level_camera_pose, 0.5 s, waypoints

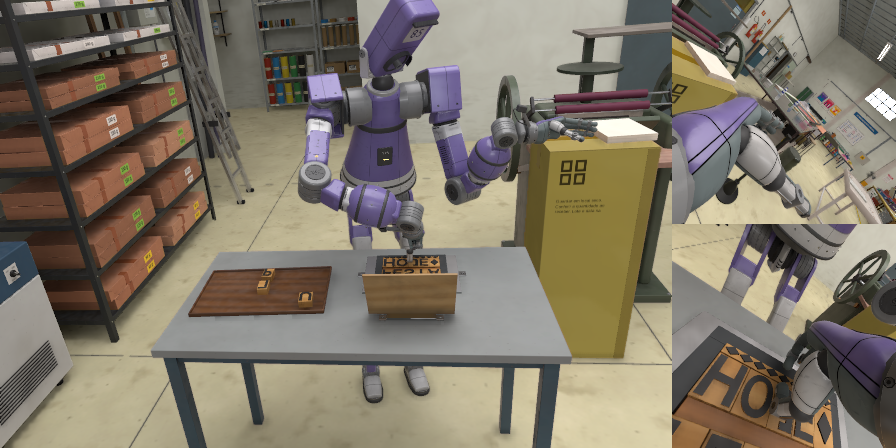R 166 794 1429, 3 100 1, 20 -2 98, 11, tips 18 28 106, 19 64 108, 6 45 63, -11 43 56. L 667 433 1424, 77 14 -62, -63 6 -77, 96, tips 15 12 123, 21 -106 124, 4 -106 125, -13 -107 122. Base. Camera 820, -4 42 91, 100 9 0
R542699607503600501520498598011t500500500i500500500m500500500r500500500 L667608606577514438437506423096t500500500i500500500m500500500r500500500 B500500500

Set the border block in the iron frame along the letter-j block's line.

R541694607502600499520500598012t500501500i499501500m500499505r500498505
